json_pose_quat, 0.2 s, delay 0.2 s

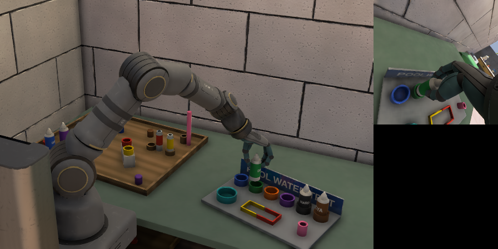R 499 -307 960, 0 -1 -100, 48 -88 1, 24, tips 13 20 104, 20 57 105, 6 57 105. Base. Camera -744 -634 1692, 82 36 -44, 41 -91 2
{"arm": {"position": [0.499, -0.307, 0.960], "rotation": [0.004, 0.969, 0.248, 0.001], "gripper": 0.024, "thumb": [0.013, 0.020, 0.104], "index": [0.020, 0.057, 0.105], "middle": [0.006, 0.057, 0.105]}, "base": [0.000, 0.000, 0.000]}

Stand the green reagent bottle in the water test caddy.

{"arm": {"position": [0.499, -0.312, 0.956], "rotation": [0.006, 0.969, 0.248, 0.002], "gripper": 0.009, "thumb": [0.014, 0.031, 0.102], "index": [0.019, 0.052, 0.104], "middle": [0.005, 0.052, 0.103]}}
